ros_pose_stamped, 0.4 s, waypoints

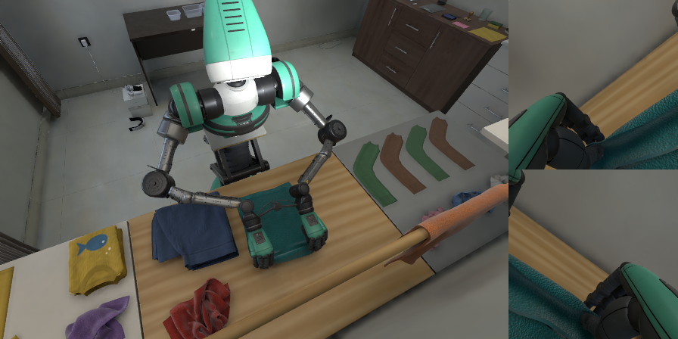R 621 -110 843, 43 -2 -90, 90 -4 43, 1, tips 16 33 123, 21 52 126, 2 48 126, -12 47 122, -28 49 109. L 635 63 846, 43 -2 -90, -90 4 -43, 0, tips 13 -34 124, 21 -49 125, 4 -50 127, -13 -47 122, -28 -49 109. Base. Camera 831 -265 1738, -55 25 -80, 40 92 1
right_pose: {position: {x: 0.6208, y: -0.1098, z: 0.8433}, orientation: {x: 0.705, y: 0.674, z: 0.153, w: 0.157}}
right_gripper: {position: 0.0013}
right_thumb: {thumb_x: 0.0160, thumb_y: 0.0335, thumb_z: 0.1233}
right_index: {index_x: 0.0211, index_y: 0.0517, index_z: 0.1260}
right_middle: {middle_x: 0.0020, middle_y: 0.0479, middle_z: 0.1260}
right_ring: {ring_x: -0.0122, ring_y: 0.0466, ring_z: 0.1216}
right_little: {little_x: -0.0276, little_y: 0.0492, little_z: 0.1093}
left_pose: {position: {x: 0.6351, y: 0.0632, z: 0.8457}, orientation: {x: -0.674, y: 0.705, z: -0.160, w: 0.149}}
left_gripper: {position: 0.0000}
left_thumb: {thumb_x: 0.0132, thumb_y: -0.0345, thumb_z: 0.1236}
left_index: {index_x: 0.0209, index_y: -0.0489, index_z: 0.1252}
left_middle: {middle_x: 0.0039, middle_y: -0.0495, middle_z: 0.1266}
left_ring: {ring_x: -0.0127, ring_y: -0.0469, ring_z: 0.1218}
left_little: {little_x: -0.0279, little_y: -0.0493, little_z: 0.1093}
base: {forward: 0.0000, left: 0.0000, turn_left: 0.000}

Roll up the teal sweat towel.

right_pose: {position: {x: 0.6047, y: -0.1092, z: 0.8397}, orientation: {x: 0.683, y: 0.655, z: 0.224, w: 0.233}}
right_gripper: {position: 0.0002}
right_thumb: {thumb_x: 0.0189, thumb_y: 0.0657, thumb_z: 0.1086}
right_index: {index_x: 0.0181, index_y: 0.0288, index_z: 0.1151}
right_middle: {middle_x: 0.0053, middle_y: 0.0373, middle_z: 0.1198}
right_ring: {ring_x: -0.0122, ring_y: 0.0467, ring_z: 0.1217}
right_little: {little_x: -0.0280, little_y: 0.0496, little_z: 0.1092}
left_pose: {position: {x: 0.6190, y: 0.0645, z: 0.8416}, orientation: {x: -0.653, y: 0.684, z: -0.236, w: 0.223}}
left_gripper: {position: 0.0002}
left_thumb: {thumb_x: 0.0191, thumb_y: -0.0687, thumb_z: 0.1076}
left_index: {index_x: 0.0187, index_y: -0.0281, index_z: 0.1149}
left_middle: {middle_x: 0.0047, middle_y: -0.0369, middle_z: 0.1195}
left_ring: {ring_x: -0.0127, ring_y: -0.0466, ring_z: 0.1216}
